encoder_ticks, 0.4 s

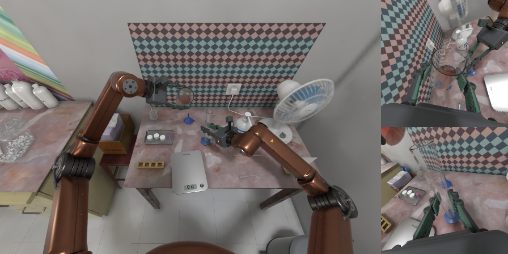R joints 61 57 -30 107 -124 52 20, 763 -85 130, 72 50 -49, 57 -82 0, 28. L joints 84 46 -26 76 -92 72 -68, 792 25 303, 41 -71 -57, -79 3 -61, 68. Torso joints 165. Camera 264 0 750, 63 0 -78, 0 -100 0
2738,2691,1705,3263,632,2637,2277,28,3007,2573,1753,2916,1004,2869,1269,68,165

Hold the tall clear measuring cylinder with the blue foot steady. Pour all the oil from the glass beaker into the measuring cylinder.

2784,2732,1723,3282,730,2741,2294,20,3034,2536,1736,2874,1000,2864,1251,58,165
